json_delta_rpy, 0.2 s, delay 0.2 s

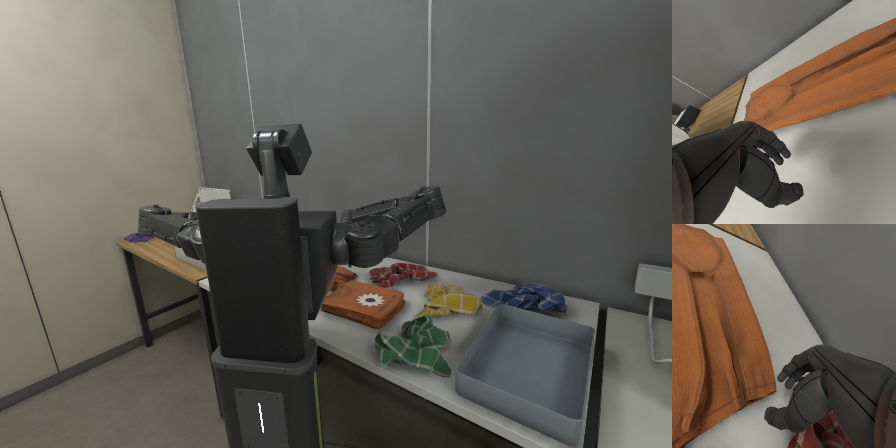R 486 -105 72, -14 0 -99, 99 1 -14, 33, tips 13 16 104, 18 62 105, 3 62 105, -11 62 102, -23 64 91. L 406 229 73, -14 0 -99, -99 0 14, 32, tips 12 -17 105, 18 -62 106, 3 -62 106, -11 -62 103, -23 -64 92. Base. Camera -690 -310 547, 95 21 -25, 20 -98 -6

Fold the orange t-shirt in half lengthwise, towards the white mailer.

{"right": {"position": {"x": -0.3, "y": 2.0, "z": 0.4}}, "left": {"position": {"x": -0.3, "y": 2.0, "z": -0.4}}, "base": {"forward": 0.0, "left": 1.2, "turn_left": -0.1}}
